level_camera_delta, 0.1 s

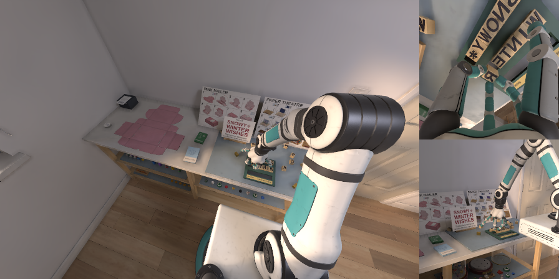R 271 761 429, 4 99 13, -56 13 -82, 25, tips 0 -20 147, 96 -31 142, 13 18 147, -11 17 146, -96 -31 142. Base. Camera 828, 0 78 62, 100 0 0

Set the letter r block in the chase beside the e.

R499505500500500500485t500505498i500500500m496493497r501500500l500500500
